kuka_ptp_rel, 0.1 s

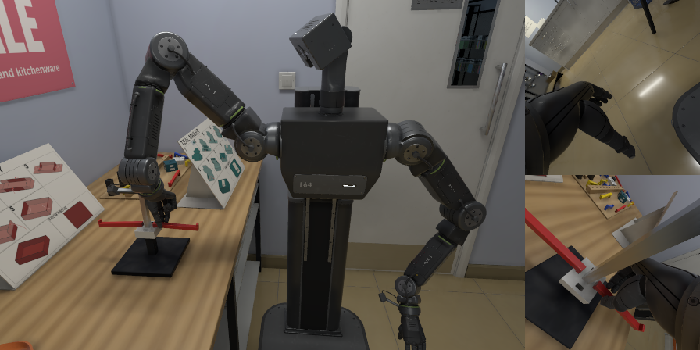R joints -3 141 -46 128 126 -62 170, 185 -462 925, 10 8 -99, -99 -7 -10, 15, tips 13 24 106, 16 52 106, 4 52 105, -8 34 55, -18 33 50. L joints -14 46 -68 82 -58 -40 123, 171 269 468, 0 0 -100, -100 0 0, 81, tips 13 10 103, 18 -89 104, 3 -90 105, -11 -90 102, -24 -88 86. Torso joints 667. Base. Camera 912 -102 1386, -91 -9 -39, -9 100 -2

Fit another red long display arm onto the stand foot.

R: PTP_REL {A1 1.20, A2 0.94, A3 -0.51, A4 0.36, A5 0.19, A6 -0.15, A7 -0.48}
R: GRIP(24.6)
R: SET_index({index_x 1.7, index_y 0.1, index_z 0.0})
L: PTP_REL {A1 0.01, A2 0.00, A3 0.00, A4 0.03, A5 0.05, A6 -0.01, A7 -0.05}
